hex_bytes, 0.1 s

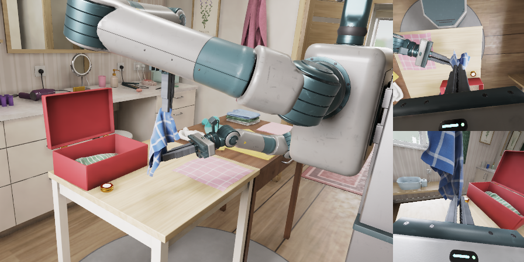R -82 410 996, -88 21 -43, -44 0 90, 7. L -78 223 941, -1 100 1, -52 0 -85, 2. Base. Camera 534, 2 30 95, 100 -7 0

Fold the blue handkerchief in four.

80A7F87DB81D79A800FFF80082681980180088EF70800800800
